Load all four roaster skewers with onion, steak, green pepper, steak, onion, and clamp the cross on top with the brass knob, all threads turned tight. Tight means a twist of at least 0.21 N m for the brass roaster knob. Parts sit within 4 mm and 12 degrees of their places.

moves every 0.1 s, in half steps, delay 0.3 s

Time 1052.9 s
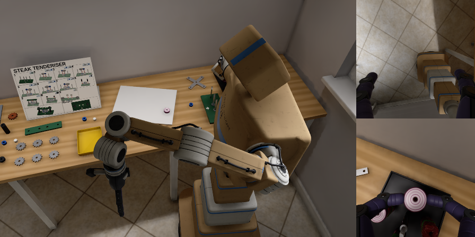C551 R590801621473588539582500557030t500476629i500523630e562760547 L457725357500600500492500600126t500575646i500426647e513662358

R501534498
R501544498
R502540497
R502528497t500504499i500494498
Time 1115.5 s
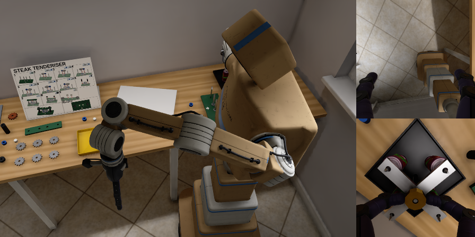C551 R594805605500600500448500414028t500477630i500522631e572741552 L458712357500600500492500600126t500575646i500426647e513650358

hold
R502496497
R502496497500496500500
R501496498500460500500e508514486
R501496498500414500500
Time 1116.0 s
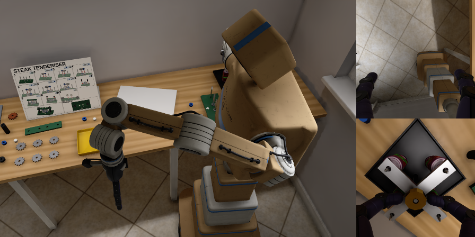C551 R594805605500600500448500414035t500473630i500525630e572741552 L458712357500600500493500600126t500575646i500426647e513650357

R502496497502390501500
R502496497502384501500
R502498497502384501500
R503498500502384501500
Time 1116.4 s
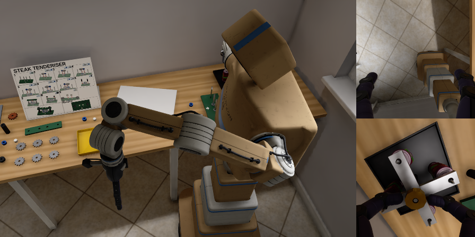C551 R594805605500600500500500400036t500473630i500525630e574745547 L458712357500600500493500600126t500575646i500426647e513650358

R503498500502386501500
R501496498502384501500
R502496497502384501500
R502498497502386501500
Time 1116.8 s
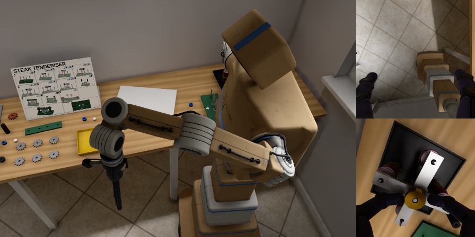C551 R594805605500600500577500437036t500473630i500525630e575748543 L458712357500600500492500600126t500575646i500426647e513650358

R501498498502384501500
R501498498502384501500
R503498500502382501500
R504496498502384501500
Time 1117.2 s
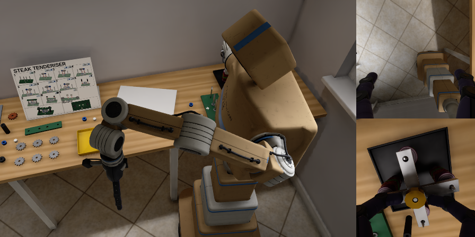C551 R594805605500600500600500508036t500473630i500525630e575750541 L458712357500600500492500600126t500575646i500426647e513650358

R502496497502382501500
R501498498500382500500
R503498500500386500500
R503496500499384502500
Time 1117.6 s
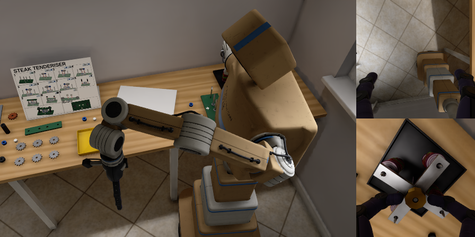C551 R594805605500600501547499588036t500473630i500525630e575751540 L458712357500600500492500600126t500575646i500426647e513650358

R501496498499384502500
R502496497502384501500
R502496497502384501500e513484516
R501498498500384500500
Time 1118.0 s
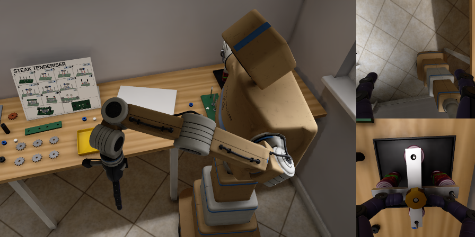C551 R594805605500600500461500592036t500473630i500525630e575750541 L458712357500600500492500600126t500575646i500426647e513650358

R503498500500382500500
R503496500500382500500
R501496498500382500500
R501496498499386502500
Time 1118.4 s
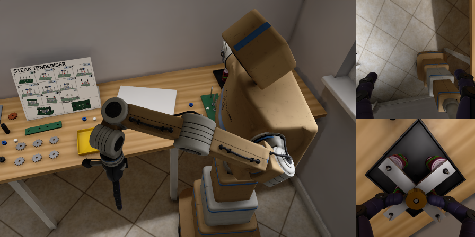C551 R594805605500600500408500540036t500473630i500525630e578747544 L458712357500600500492500600126t500575646i500426647e513650358

R502496497499382502500e524478514
R502496497500388500500t500505500i500497500e510490507
R502496497500424500500t500506500i500496500e502498501
Ri500496500
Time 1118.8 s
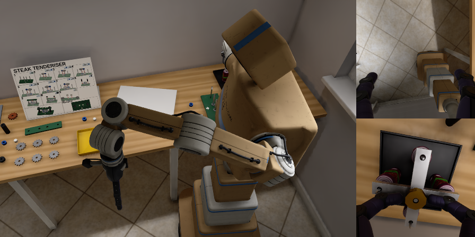C551 R594805605500600500417500444036t500473630i500525630e584742548 L458713357500600500492500600126t500575646i500426647e513650358

R501496498502496501500t500498500i500496500
Ri500499500
Rt500500499i500498499
Rt500504498i500494497
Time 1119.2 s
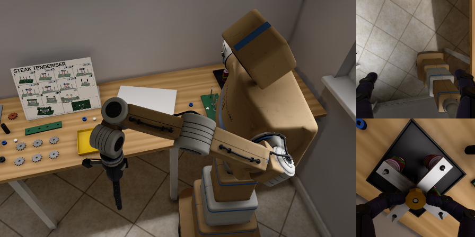C551 R594805605500600500441500419028t500477630i500522630e584741548 L458713357500600500492500600126t500575646i500426647e513650358

Rt500506498i500491496
Ri500492497
Rt500505499i500491497
hold
R503498500
R503498500499502502500t500505498
R504498498499538502500
R504498498500582500500
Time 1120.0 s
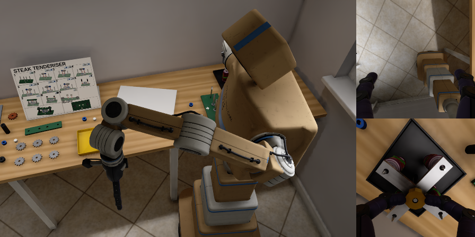C551 R594805605500600501441500419025t500478629i500520630e584741548 L458713357500600500493500600126t500575646i500426647e513650358

R501498498498606499500
R501498498498610499500
R502498497500610500500
R502498497500610500500
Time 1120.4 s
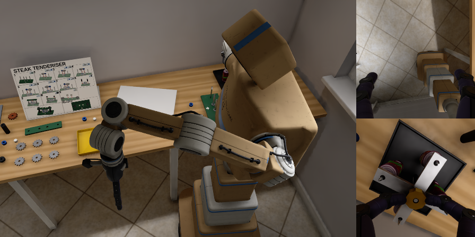C551 R594805605500600500414500448025t500479629i500521630e581744546 L457713357500600500492500600126t500575646i500426647e513650358

R504498498500608500500
R504498498500610500500
R502498497500612500500
R504498498500610500500
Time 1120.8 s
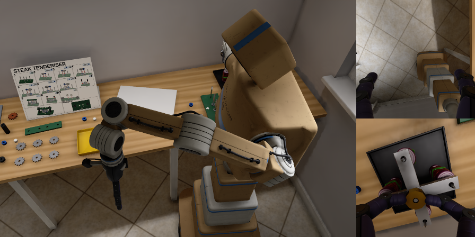C551 R594805605499600500404499528025t500479629i500521630e577748543 L458712357500600500493500600126t500575646i500426647e513650358

R504498498500610500500
R502498497500610500500
R502498497500610500500
R504498498498612499500
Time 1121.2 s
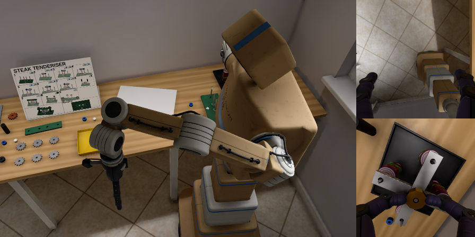C551 R594805605499600500457499590025t500479629i500521630e575750541 L457712357500600500492500600126t500575646i500426647e513650357

R504498498498610499500
R502498497500608500500
R502498497500610500500
R502498497500608500500
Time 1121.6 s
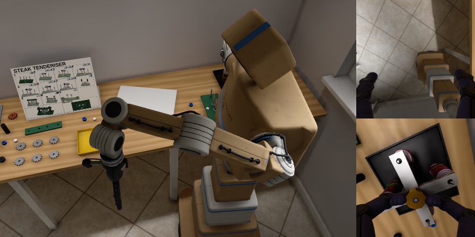C551 R594805605500600500537500593025t500479629i500520630e575750540 L457712357500600500492500600126t500575646i500426647e513649357

R502498497500574500500
R502498497500530500500
hold
hold
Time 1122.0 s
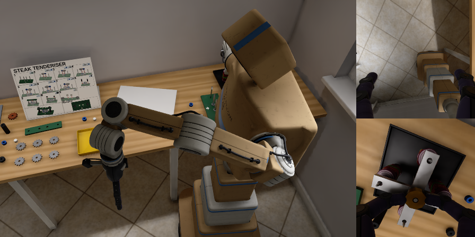C551 R594805605500600500589500545025t500479629i500520630e575750541 L458712357500600500493500600126t500575646i500426647e513650357

R502498497500512500500t500506497i500488494
R502498497500528500500t500511495i500480490
R502498497500534500500t500514493i500476486
R502498497500534500500i500476485
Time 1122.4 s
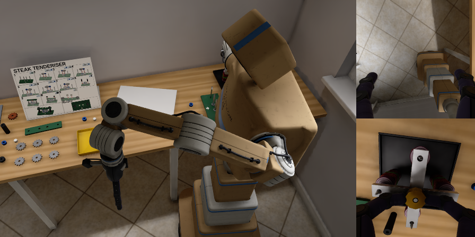C551 R594805605500600500595500531025t500479629i500520630e575750541 L458712357500600500492500600126t500575646i500426647e513650357

R502498497500534500500t500516492i500475485
R502498497500534500500
R502498497500534500500
R502498497500536500500
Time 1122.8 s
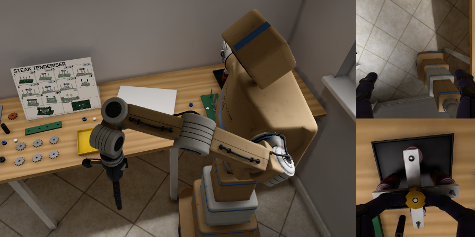C551 R594805605500600501600500509024t500479629i500520630e575750541 L458712357500600500492500600126t500575646i500426647e513650357

R502498497500534500500
R502498497499534502500
R501498498499536502500
R501498498500536500500
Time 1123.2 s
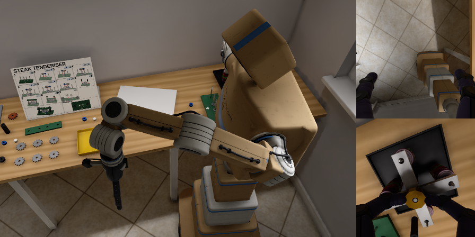C551 R594805605500600501598500479024t500479630i500520630e575749542 L458712357500600500492500600126t500575646i500426647e513650357

R502498497500534500500
R502498497500536500500
R501498498500536500500
R501498498500536500500
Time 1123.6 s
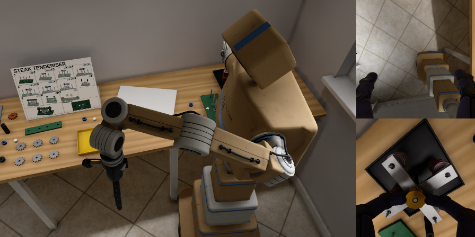C551 R594805605499600501589501453024t500479630i500520630e575748544 L458712357500600500492500600126t500575646i500426647e513650357

R502498497498536499500
R501498498498536499500
R501498498500536500500
R502498497500534500500
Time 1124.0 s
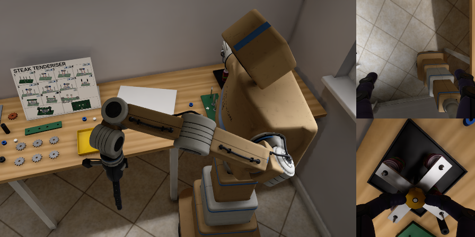C551 R594805605499600501573501432024t500479630i500520630e574747545 L458712357500600500493500600126t500575646i500426647e513650358

R502498497500528500500e499500502
R502498497500518500500
R502498497500514500500
R501498498500514500500
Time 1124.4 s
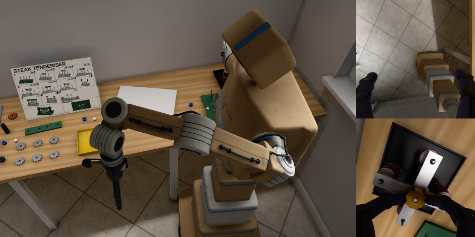C551 R594805605500600501556501417024t500479630i500520630e574746547 L458713357500600500492500600126t500575646i500426647e513650358

R501496498500496500500
hold
hold
hold
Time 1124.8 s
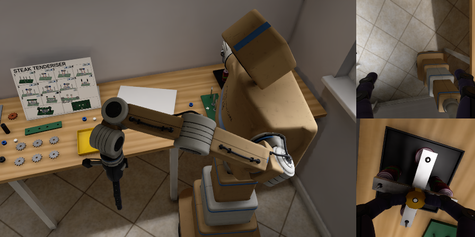C551 R594805605500600501546501411025t500479630i500520630e574746547 L458712357500600500493500600126t500575646i500426647e513650358

hold
R502496497500506500500
R502496497500510500500
R502496497500508500500
hold
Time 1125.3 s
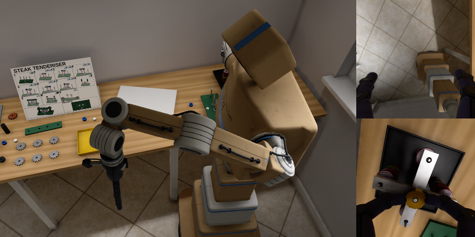C551 R594805605500600500549500413024t500479630i500520631e574746546 L458712357500600500493500600126t500575646i500426647e513650358

hold
Rt500508496i500486493
R501494498t500501500i500499500
R501482498t500498500i500502500
R501464498t500496500i500504500
R502448497t500493500i500506499
